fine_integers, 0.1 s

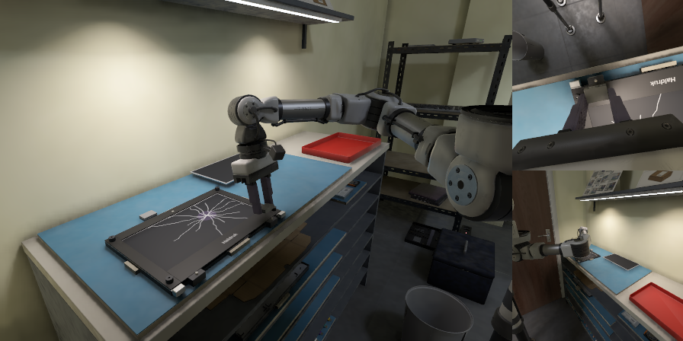R 646 -1 56, -20 2 -98, 11 99 0, 35. Base. Camera 337 512 376, 50 -79 -36, -85 -53 -2
64586,-71,5632,-1576,-29347,-142,3496,0,0,0

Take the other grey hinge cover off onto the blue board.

69934,-1285,6141,-1601,-29790,-96,0,6,1,0
